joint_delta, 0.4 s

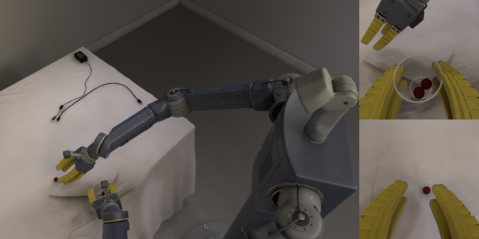R joints 60 11 -81 57 45 -35 -134, 830 22 73, 67 38 -63, 49 -87 -1, 41. L joints 78 34 -122 96 -15 -18 -73, 651 60 91, 51 -65 -56, -79 -62 0, 46. Camera 349 589 1288, 4 -63 -77, -98 -19 10

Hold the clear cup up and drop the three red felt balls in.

R497495502491488500505499 L500500500499500501500497
